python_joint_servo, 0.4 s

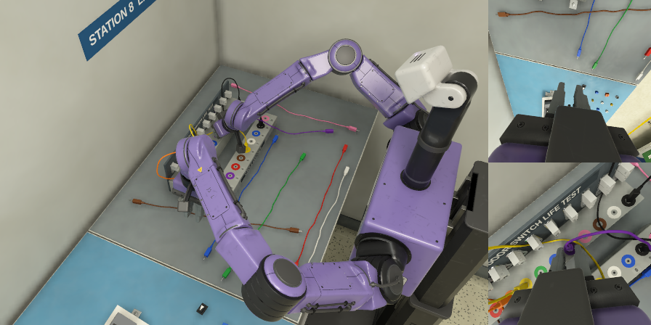R joints 122 15 43 85 -72 -71 116, 653 -162 91, 50 -29 -82, -50 -86 0, 21. L joints 137 42 57 95 -28 -111 -11, 519 238 232, 7 11 -99, -100 -2 -7, 21. Torso joints 701. Base. Camera 149 740 1149, 27 -59 -76, -91 -42 0
right.servo_j([2.138, 0.270, 0.756, 1.483, -1.250, -1.231, 2.022])
right.gripper.move(0.021)
left.servo_j([2.393, 0.734, 0.989, 1.651, -0.497, -1.932, -0.186])
left.gripper.move(0.021)
torso.move(0.701)
base.move(0.000, 0.000, 0.000)

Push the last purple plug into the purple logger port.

right.servo_j([2.262, 0.392, 0.807, 1.618, -1.185, -1.297, 1.898])
left.servo_j([2.395, 0.733, 0.989, 1.650, -0.495, -1.934, -0.185])
